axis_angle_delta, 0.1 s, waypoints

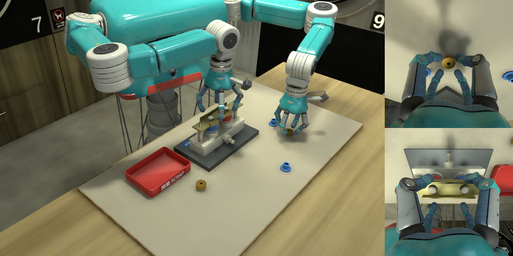R 402 -18 918, 0 0 -100, -49 -87 0, 76, tips 0 -45 123, 44 0 123, 0 45 123, -45 0 123. L 488 192 819, 0 0 -100, 96 27 0, 35, tips 0 24 123, 25 0 123, 0 -24 123, -25 0 123. Base. Camera 1110 -539 1477, -69 42 -58, 52 85 -1

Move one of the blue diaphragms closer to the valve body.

right position: 0.0 -0.2 -1.1; rotation: -0.17 -0.36 0.92 0.4; gripper: 6.6; thumb: 0.0 0.4 0.0; index: -0.4 0.0 0.0; middle: 0.0 -0.4 0.0; ring: 0.4 0.0 0.0
left position: 1.5 -1.4 2.2; rotation: 0.00 0.02 -1.00 5.6; gripper: 2.4; thumb: 0.0 -0.6 -0.2; index: -0.7 0.0 -0.2; middle: 0.0 0.8 -0.2; ring: 0.8 0.0 -0.2
base: -0.1 0.0 0.0
